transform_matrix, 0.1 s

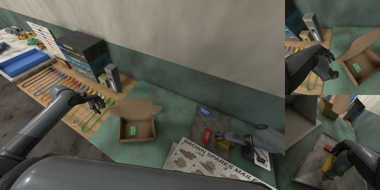R 351 -506 842, -1 0 -100, 47 88 0, 65, tips 17 -3 124, 27 79 125, 6 79 124, -15 78 121. L 401 296 1040, -29 -44 -85, -94 -4 34, 38, tips 17 -20 123, 26 -74 125, 6 -74 124, -15 -74 121. Base. Camera 124 8 1589, 60 7 -80, 12 -99 0
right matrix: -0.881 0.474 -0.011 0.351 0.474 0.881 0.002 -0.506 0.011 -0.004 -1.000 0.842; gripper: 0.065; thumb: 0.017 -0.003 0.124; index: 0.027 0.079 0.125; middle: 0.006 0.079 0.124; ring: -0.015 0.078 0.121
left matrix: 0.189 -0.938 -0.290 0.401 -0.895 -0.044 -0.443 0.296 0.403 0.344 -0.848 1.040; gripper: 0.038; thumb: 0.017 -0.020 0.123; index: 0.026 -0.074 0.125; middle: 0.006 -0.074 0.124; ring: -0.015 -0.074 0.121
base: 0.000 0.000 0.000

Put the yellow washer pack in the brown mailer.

right matrix: -0.889 0.458 -0.021 0.353 0.459 0.888 -0.018 -0.487 0.010 -0.026 -1.000 0.884; gripper: 0.051; thumb: 0.017 0.014 0.126; index: 0.026 0.069 0.124; middle: 0.006 0.074 0.123; ring: -0.015 0.076 0.121
left matrix: 0.189 -0.938 -0.290 0.401 -0.895 -0.043 -0.444 0.297 0.404 0.344 -0.848 1.039; thumb: 0.017 -0.019 0.124; index: 0.026 -0.073 0.125
